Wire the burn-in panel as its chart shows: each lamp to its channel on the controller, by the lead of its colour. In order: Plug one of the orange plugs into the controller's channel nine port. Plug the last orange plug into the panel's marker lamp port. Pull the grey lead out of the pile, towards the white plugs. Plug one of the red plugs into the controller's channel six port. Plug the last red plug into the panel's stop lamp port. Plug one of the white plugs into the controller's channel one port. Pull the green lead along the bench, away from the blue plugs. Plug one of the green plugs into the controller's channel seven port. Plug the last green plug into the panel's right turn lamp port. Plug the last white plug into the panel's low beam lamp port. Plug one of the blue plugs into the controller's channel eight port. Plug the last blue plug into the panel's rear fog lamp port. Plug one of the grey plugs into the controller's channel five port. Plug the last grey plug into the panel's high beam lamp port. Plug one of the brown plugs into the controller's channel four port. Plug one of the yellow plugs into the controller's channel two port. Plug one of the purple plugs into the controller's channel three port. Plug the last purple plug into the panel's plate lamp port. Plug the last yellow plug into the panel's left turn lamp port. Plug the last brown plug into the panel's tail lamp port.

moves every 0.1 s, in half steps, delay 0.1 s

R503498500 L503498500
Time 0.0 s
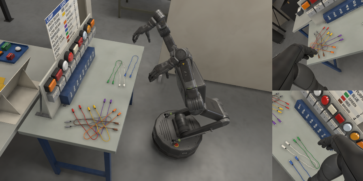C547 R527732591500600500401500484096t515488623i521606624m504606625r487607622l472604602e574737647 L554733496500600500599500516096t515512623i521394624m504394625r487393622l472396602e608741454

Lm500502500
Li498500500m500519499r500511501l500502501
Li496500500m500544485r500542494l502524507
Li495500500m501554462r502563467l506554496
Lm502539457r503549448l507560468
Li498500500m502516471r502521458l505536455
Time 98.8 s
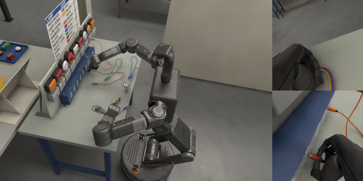C547 R422816591459590487514521597002t519534606i519557607m506546563r490543555l478542551e510747597 L463826438466594503510500600000t518462606i519449608m507455562r490457556l478458551e477747395

hold
Rt501510495i502489494r500500501
Rt501512494i502488493
Rt502514493i502486491
Rt502516492i501484490
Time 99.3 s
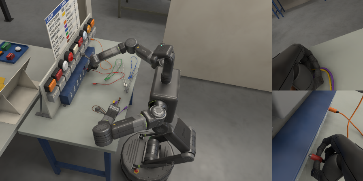C547 R421816592459590487515521597002t518535605i521557608m506546563r490543556l478542551e509748597 L463826438466594503510500600000t518462606i519449608m507455562r490457556l478458551e477747395

Rt503517490i502482488
Rt503518490
Rt504521488i505480486
R499494496500504500500t504522487i505479485
R498492494500508500500t503522487
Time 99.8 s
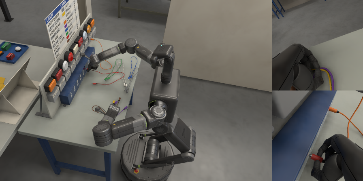C547 R421816592459590487515521597001t518535605i519557607m506546563r490543556l478542551e509748597 L463826438466594503510500600000t518462606i519449608m507455562r490457556l478458551e477747395

R496492495499510498500
R493492495500510497500
R490492498502508499500
R488494497500506500500
R486496498500504500500
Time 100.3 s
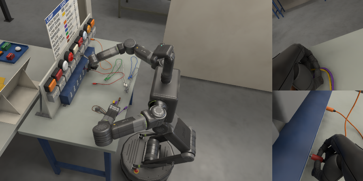C547 R420816591460591490523521595001t517536605i518557607m506546563r490543556l478542551e507748594 L463826438466594503510500600000t518462606i519449608m507455562r490457556l478458551e477747395

R484494500500504500500
R483494498500504500500
R483494498500504500500
hold
hold
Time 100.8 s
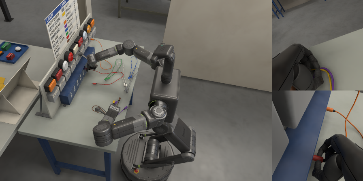C547 R419816592460591491527521594001t515536605i518557607m506546563r490543556l478542551e504749591 L463826438466594503510500600000t518462606i519449608m507455562r490457556l478458551e477747395

R493494495t505518490i504481488
R496496495t503508496i502491496
Rt500499500i500499500
R496496495i500501500
R496494495t500498500
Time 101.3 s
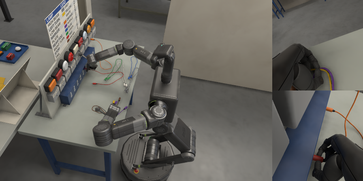C547 R418816592460591492527521594002t515535605i518559608m506546563r490543556l478542551e504749591 L463826438466594503510500600000t518462606i519449608m507455562r490457556l478458551e477747395

R501494494t500497500i500501499
R511484494t500495501i499503499
R525472493t501496501i499505499m500499505r500500503l500500503
R544458491t501497501i499504499m500498507r500498506l500498504
R562454488501498502500t502498500m500498507r500496505l501497506
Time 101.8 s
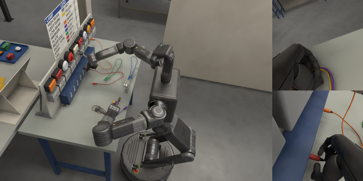C547 R421812591460591491527521594010t516530606i517565608m506545566r490543558l478542553e506747593 L463826438466594503510500600000t518462606i519449608m507455562r490457556l478458551e477747395

R577454481507492502500t501499500i500501500m500500506r500498505l501499503
R584460474511484501500i500499500m500500504r500499504
R578474450514480502500m500500503r500500502l500500502
R565494427515478503500r500500502
R551516413517478505500e487492487
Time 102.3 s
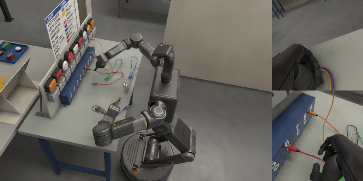C547 R440803582459591494516513598011t517528606i517566607m506543574r490540565l478540558e517739604 L463826438466594503510500600000t518462606i519449608m507455562r490457556l478458551e477747395

R540532412518478506500
R531544421515482506500l501499501
R526548433511486504500
R518542452507490502500
R513530469
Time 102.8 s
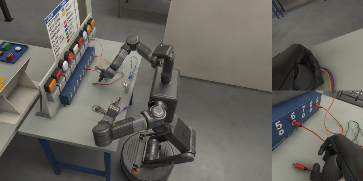C547 R448813563455589499500501600011t517528606i517566607m506543574r490540566l479539559e511741598 L463826438466594503510500600000t518462606i519449608m507455562r490457556l478458551e477747395

R507516484501498502500
hold
hold
hold
R484504500
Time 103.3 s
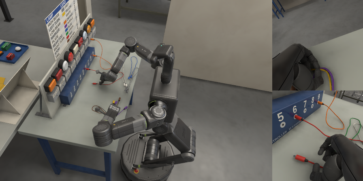C547 R449816560455589499498500600011t517528606i517566607m506543574r490540566l479539560e508744595 L463826438466594503510500600000t518462606i519449608m507455562r490457556l478458551e477747395

R464514500
R449528500
R449536500
R466536499
R486530498
